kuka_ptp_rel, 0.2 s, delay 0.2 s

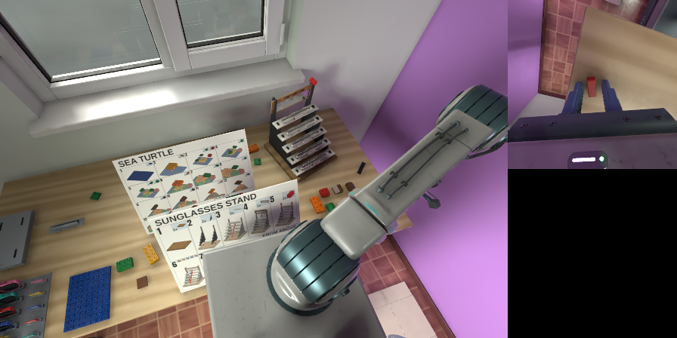R joints 68 65 -1 95 2 20 -95, 246 -479 12, 0 0 -100, -41 91 0, 29. Torso joints 597. Base. Head -14 57. Camera -9 133 871, 52 -13 -84, -25 -97 0

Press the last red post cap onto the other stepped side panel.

PTP_REL {A1 0.02, A2 0.14, A3 0.01, A4 -0.19, A5 -0.01, A6 0.12, A7 -0.02}
GRIP(0.1)
